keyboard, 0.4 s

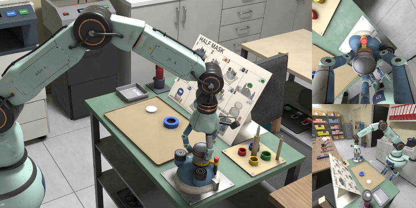R 166 776 1018, -1 100 0, -74 0 -68, 53, tips 0 -34 146, 32 15 146, -26 21 146. Base. Camera 896, 1 52 86, 100 -3 0

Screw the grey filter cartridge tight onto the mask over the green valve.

> z17 thumb 0 -13 1 index 12 9 2 middle -15 7 2
